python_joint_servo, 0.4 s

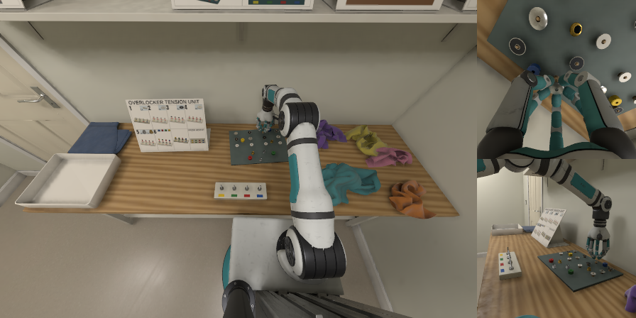R joints -5 60 57 0 63 -84, 762 63 53, 0 0 -100, 1 100 0, 22, tips 0 -19 146, 18 -6 146, 11 15 146, -11 15 146, -18 -6 146. Torso joints 668. Camera 16 191 782, 56 3 -83, 5 -100 0
arm.servo_j([-0.088, 1.049, 0.998, 0.000, 1.095, -1.470])
arm.gripper.move(0.022)
arm.move_thumb(0.000, -0.019, 0.146)
arm.move_index(0.018, -0.006, 0.146)
arm.move_middle(0.011, 0.015, 0.146)
arm.move_ring(-0.011, 0.015, 0.146)
arm.move_little(-0.018, -0.006, 0.146)
torso.move(0.668)

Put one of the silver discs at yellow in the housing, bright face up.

arm.servo_j([-0.121, 0.882, 1.188, -0.001, 1.071, -1.421])
arm.gripper.move(0.007)
arm.move_thumb(0.000, -0.016, 0.145)
arm.move_index(0.015, -0.005, 0.144)
arm.move_middle(0.008, 0.011, 0.144)
arm.move_ring(-0.008, 0.011, 0.144)
arm.move_little(-0.015, -0.005, 0.144)
